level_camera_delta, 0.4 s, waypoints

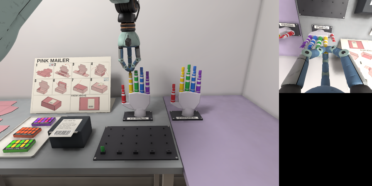R -45 157 711, 0 100 1, -89 0 46, 0, tips 0 -7 146, 7 4 146, -8 5 146. Base. Camera 400, -1 36 93, 100 3 0

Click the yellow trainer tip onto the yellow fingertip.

R500511500500501500499t499509495i487494492m513492492 B499500500
